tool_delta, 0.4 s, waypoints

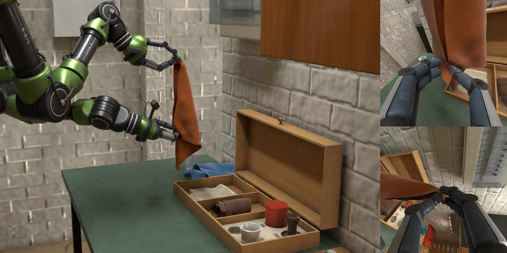R -45 135 1490, 97 21 11, 21 -98 2, 0, tips 0 -5 145, 12 1 147, -12 1 147. L -58 363 1486, 60 29 74, 69 28 -67, 11, tips 0 14 146, 12 -14 146, -12 -12 147. Base. Camera 586, 0 23 97, 100 0 0

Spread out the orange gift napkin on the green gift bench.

R500500500500500500500t500523486i500481489m500480488 L501504499500500500489t500491500i500508500m500509500 B500500500
